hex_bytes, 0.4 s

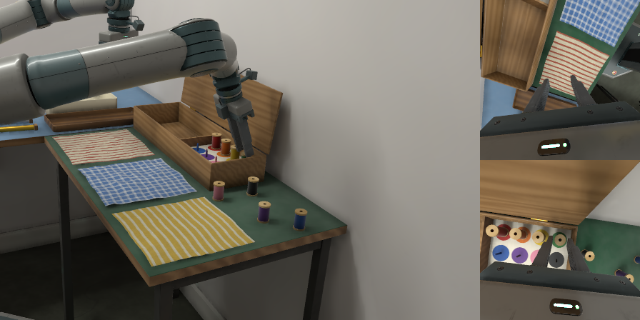R 56 531 1415, 30 94 18, 52 0 -85, 37. L -340 427 1623, 0 100 0, -48 0 -88, 54. Base. Camera 1382, 3 37 93, 100 -8 0

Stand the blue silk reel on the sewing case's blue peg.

8068017A1800800800B67800800800800800800933800800800
